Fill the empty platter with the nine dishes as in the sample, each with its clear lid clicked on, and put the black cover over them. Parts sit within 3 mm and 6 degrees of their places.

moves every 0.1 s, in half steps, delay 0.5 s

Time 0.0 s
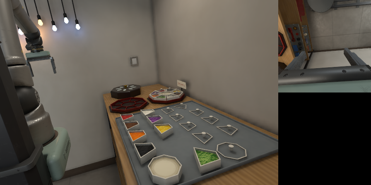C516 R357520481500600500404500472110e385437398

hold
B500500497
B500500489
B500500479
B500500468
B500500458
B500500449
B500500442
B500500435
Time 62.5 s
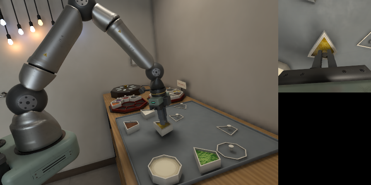C516 R517584412508600495556500583014e453457411

R495452524500480500500
R489462547500464500500
R485478568500448502500
R482492581500436502500
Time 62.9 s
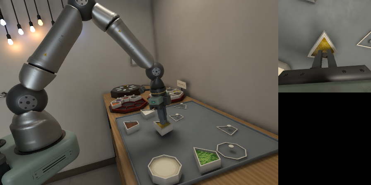C516 R517581412508600495556500583014e450455410

R481498588500430500500
R480500592500430500500
R478500592500430500500
R478500590500430500500
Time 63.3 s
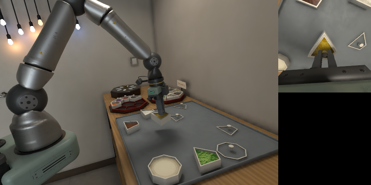C516 R515573417509600496542500591014e446452409

R478500590502430500500
R478500590502430500500
R480498590500430500500
R478500590500430500500
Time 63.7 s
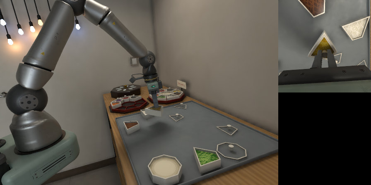C516 R511572439509600501485501599014e444452412

R478500590500428500500
R477500588500428500500
R477500588500430502500
R478500590502430502500
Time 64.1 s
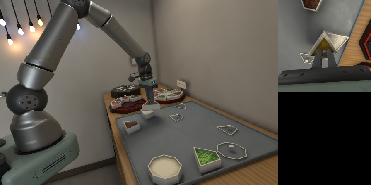C516 R505572459507600506435500576014e447455415

R478500590502430500500
R477500588500430500500
R477500588500430500500
R479500588502430500500
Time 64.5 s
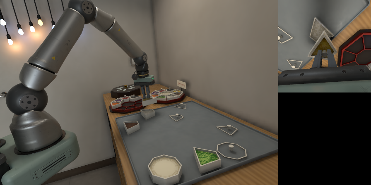C516 R500572479503600508405500530014e451461421

R477500586502432500500
R480502582500436500500
R482506573500442500500
R485518558502454500500
